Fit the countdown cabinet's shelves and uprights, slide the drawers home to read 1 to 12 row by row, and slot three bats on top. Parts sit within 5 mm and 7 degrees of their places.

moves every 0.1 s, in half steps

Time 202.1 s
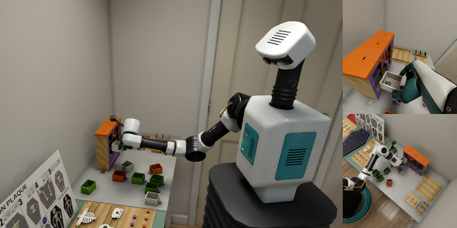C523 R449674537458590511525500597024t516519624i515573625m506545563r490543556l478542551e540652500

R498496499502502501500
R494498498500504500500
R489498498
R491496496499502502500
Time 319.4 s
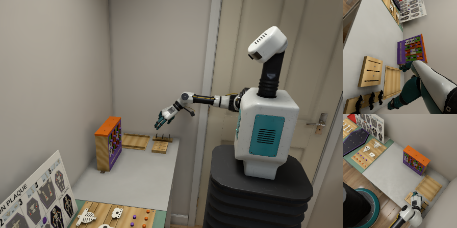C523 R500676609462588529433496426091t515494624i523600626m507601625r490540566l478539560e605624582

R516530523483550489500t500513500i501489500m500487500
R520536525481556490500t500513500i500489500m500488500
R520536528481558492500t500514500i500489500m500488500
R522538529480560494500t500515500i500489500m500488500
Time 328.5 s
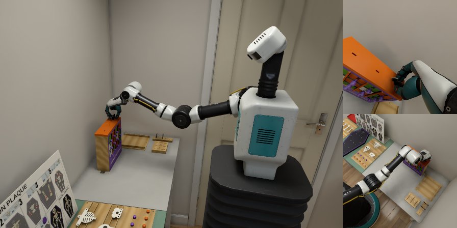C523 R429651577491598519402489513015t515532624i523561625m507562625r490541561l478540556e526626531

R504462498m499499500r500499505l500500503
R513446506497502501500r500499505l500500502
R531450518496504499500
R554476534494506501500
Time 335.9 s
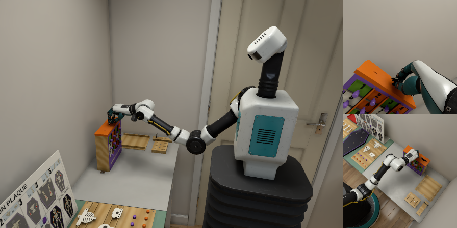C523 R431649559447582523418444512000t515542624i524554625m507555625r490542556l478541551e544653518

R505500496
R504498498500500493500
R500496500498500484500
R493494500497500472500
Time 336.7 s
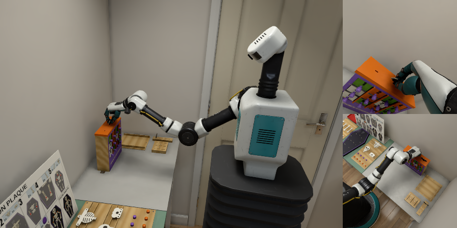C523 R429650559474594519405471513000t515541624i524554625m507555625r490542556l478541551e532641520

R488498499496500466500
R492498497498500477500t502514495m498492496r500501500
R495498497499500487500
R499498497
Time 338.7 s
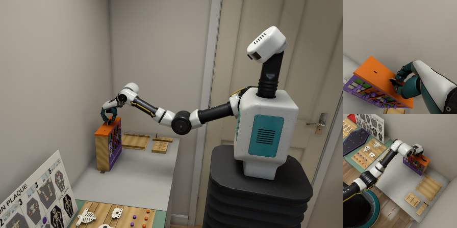C523 R427647559491598517401489513014t515532625i524562625m506562625r490541562l478540557e525629521

R540454538497500498500r500500502l501500502
R560490561497500498500r500500502
R572524572497498498500r500500502l501500501
R578546578497496498500
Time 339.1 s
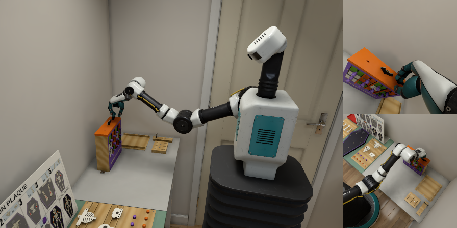C523 R437644570493599515401491513014t515532625i524561625m507562625r490541565l479540559e529632529

R576552577497494498500r500499501
R573556575497494498500r500499501
R571560574498494499500
R571564571
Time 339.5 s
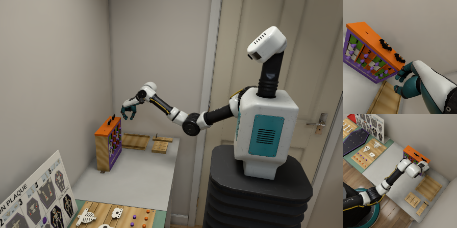C523 R451656585493599513401492509014t515532625i524561625m507562625r490540566l479539559e542641543

R571566571500496500500
R571568571
R571568571
R568568567502500501500
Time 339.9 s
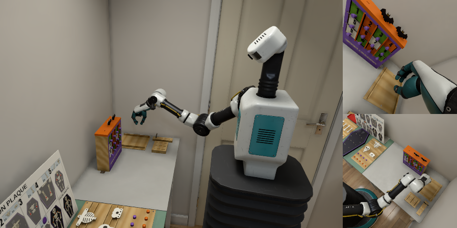C523 R464670600493599513401492507014t515532625i524561625m507562625r490540566l479539559e557646554

R569566570
R569568570503500502500
R567566569505502503500
R568566567
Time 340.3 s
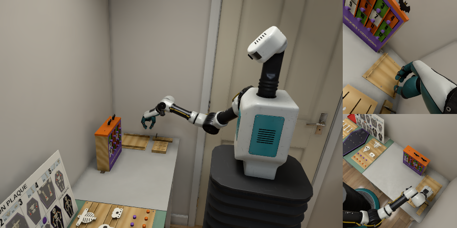C523 R478684614492599515401491508014t515532625i524561625m507562625r490540566l479539559e571647562

R565560562506504502500
R552548551
R537534534504502501500
R521514519
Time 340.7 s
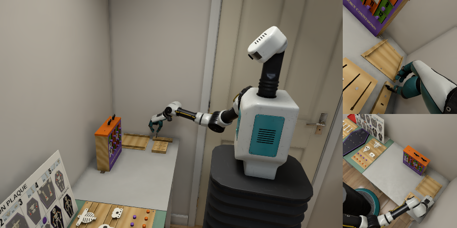C523 R488694625491598518401490509014t515532625i524561625m507562625r490540566l479539559e578646565

hold
hold
R501496496
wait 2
R499514497
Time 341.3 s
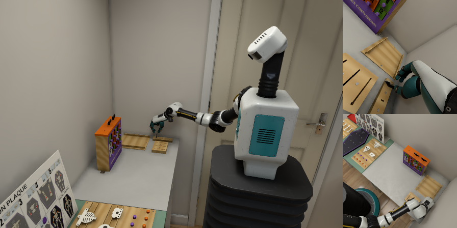C523 R489695626492598518401490509014t515532625i524561625m507562625r490540566l479539559e578646566

R499530497
R501542496
R502536497502502501500
R502522497
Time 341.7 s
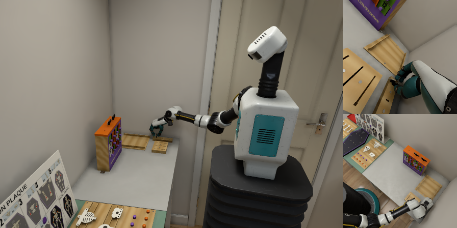C523 R489703626491598518401490509014t515532625i524561625m507562625r490540566l479539559e576647563

hold
R504496498500500500500
R502494497
Rt500506500i500495500m500495500
hold
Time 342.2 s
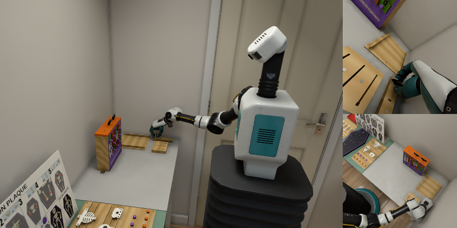C523 R489704626491598519401489510012t515533625i524560626m507561625r490540566l479539559e575647563

Rt500506500i500494500m500495500
Rt500506500i500494500m500495500
Rt500505500i500494500m500495500
Rt500502500i500496500m500495500
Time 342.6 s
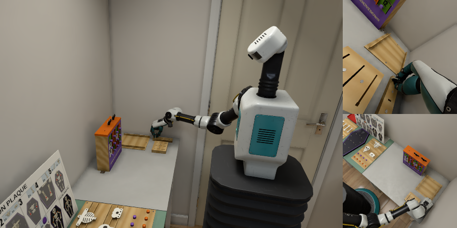C523 R489704626491598519401489510000t515539625i525554626m507555626r490540566l479539559e575647563

Rt501508497i499497498m499498498
Rt501514495i498496497m499497497r500500497l500500498
Rt502519493i498494497m499495496
Rt502516494r500500497l501500497
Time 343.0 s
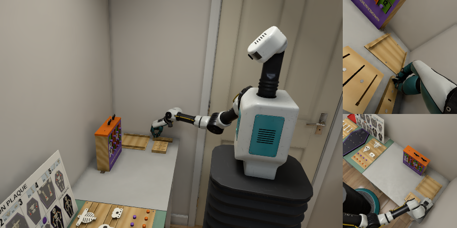C523 R489704626491598518401489510000t515541625i524554625m506555625r490540564l479540558e575647563

R501484496i498492497r500500497
R501462496l501501498
R501434498r500500497l500500498
R501416496
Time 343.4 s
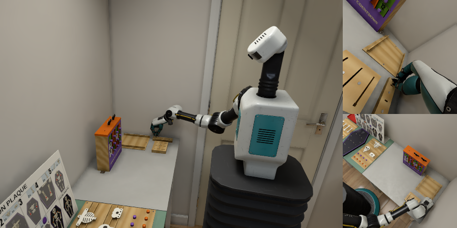C523 R489698626491598519401489510000t515541625i524553625m506555625r490540561l479540555e578647565

R492410483500498500500m499493497r500501497l500500498
R478414461501496503500
R462422441501496506500
R450432424503496507500m500493497r500501498l500501498
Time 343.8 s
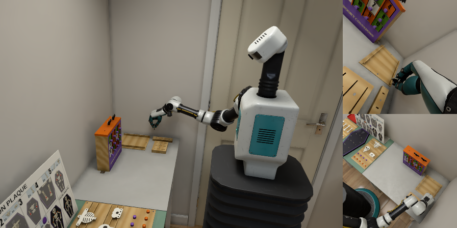C523 R485682620489598519401488508000t515541625i524553625m506555625r490541558l479540553e580645567

R442440414502496508500
R440444410502496508500
R441442411502498511500r499501499l500501499
R441440411504500512500
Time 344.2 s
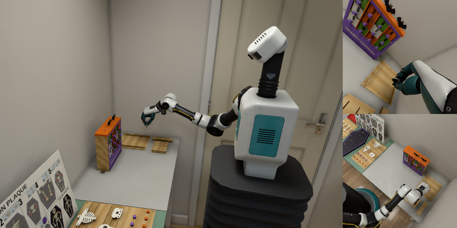C523 R473671603483596520402482506000t515541625i524553625m506555625r490542557l478541551e574650560

R443442409503500514500
R441444411501502513500
R441444411500502514500
R441442411502504516500
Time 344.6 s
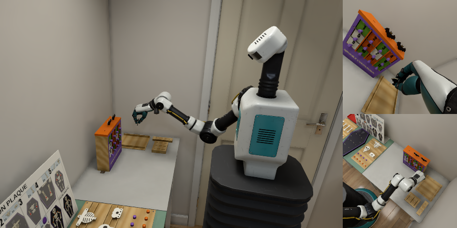C523 R461660586475594522404473507000t515541625i524553625m506555625r490542556l478542551e563655547

R443444409501506517500
R443446409501508517500
R443448409498508518500
R441450408500508519500
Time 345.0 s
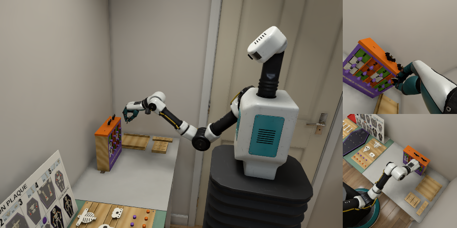C523 R449650569465591523408462511000t515541625i524553625m506555625r490542556l478542551e551656530

R439456407498508521500
R439462404498508521500
R438472406498508521500
R438484409500506519500
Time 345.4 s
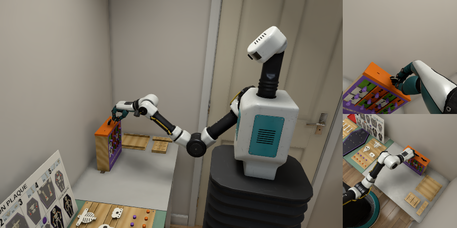C523 R437643551454586524415450517000t515541625i524553625m506555625r490542556l478542551e543654510

R448504427500504514500
R462520456501500510500
R479526484
R493516496
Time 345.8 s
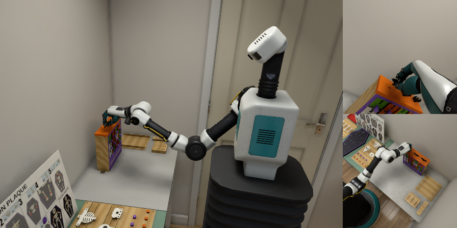C523 R428646540449582524419444518000t515541625i524553625m506555625r490542556l478542551e541652502

hold
hold
hold
hold
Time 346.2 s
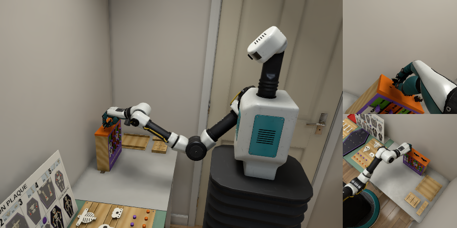C523 R428647540448582524419444518000t515541625i524553625m506555625r490542556l478542551e541652502

hold
R501502498504498501500
R503508499506496502500
R504510498504496501500
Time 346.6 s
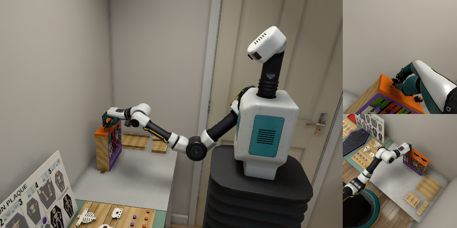C523 R428648541448581525419443515000t515541625i524553625m506555625r490542556l478542551e542653502

R504508498
R502504497
R501504498
R504500498
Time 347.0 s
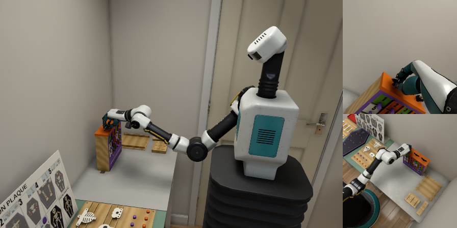C523 R428649541448581525419443514000t515541625i524553625m506555625r490542556l478542551e543653502

hold
R502498497500500493500
R499496497498500484500
R494494498497500472500
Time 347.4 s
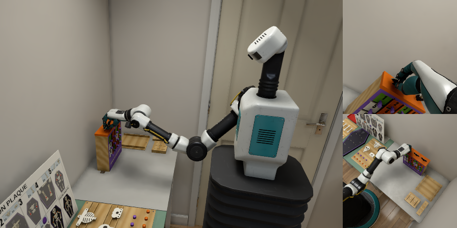C523 R428650541451584525416447515000t515541625i524553625m506555625r490542556l478542551e541652502

R488494499495500463500
R486494500495500461500
R486494500495500461500
R486498500495500463500
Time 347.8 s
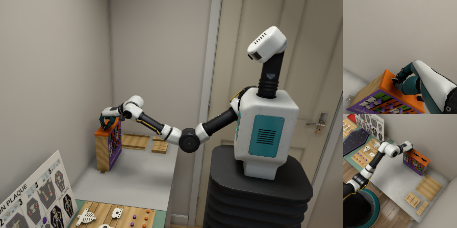C523 R427650541474594522406470516000t515541625i524553625m506555625r490542556l478542551e532642505

R486500500496500466500
R491500499497500476500
R497496498498500484500
R499498497
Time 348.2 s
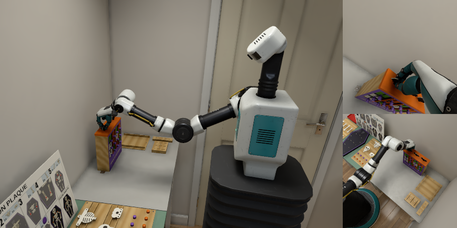C523 R425651541491598520402488516000t515541625i524553625m506555625r490542556l478542551e525632508

R499498497
hold
hold
hold
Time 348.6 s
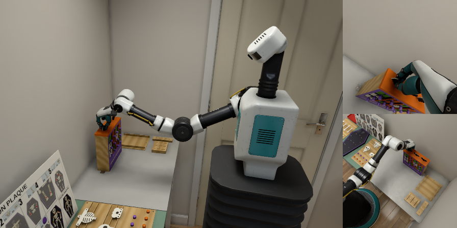C523 R425651541492598520402489516000t515541625i524553625m506555625r490542556l478542551e525631508

Rt501508498i499496499m500496498
Rt500501500i500500501m500499500
Rt500498500i500502500m500502500
Rt500496500i500504500m500505500
